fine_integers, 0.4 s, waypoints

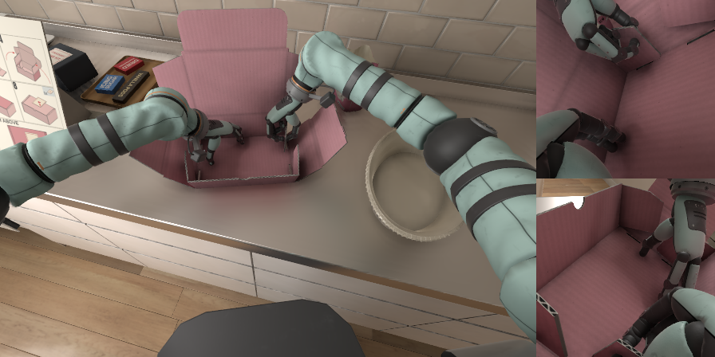R 528 -103 38, -21 -17 -96, 7 98 -19, 0, tips 16 29 90, 16 41 90, 6 38 53. L 532 40 13, 2 -2 -100, -63 78 -3, 81, tips 13 7 102, 18 -89 104, 4 -90 105. Base. Head -7 50. Camera 120 -9 485, 56 -8 -83, -12 -99 1
52753,-10320,3761,-1356,-29220,2620,0,1580,2945,9036,1640,4116,9002,553,3834,5257,53245,4003,1303,-10468,29481,-392,8060,1286,692,10196,1787,-8911,10416,366,-8980,10524,0,0,0,-1221,8672

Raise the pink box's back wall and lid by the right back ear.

52859,-10352,3153,-1363,-29080,2677,57,1658,4595,8056,1954,2819,7991,548,3823,5257,53272,4062,144,-10495,29641,-29,8060,1358,571,10197,1793,-8908,10418,342,-9099,10624,7,11,2,-1221,8672
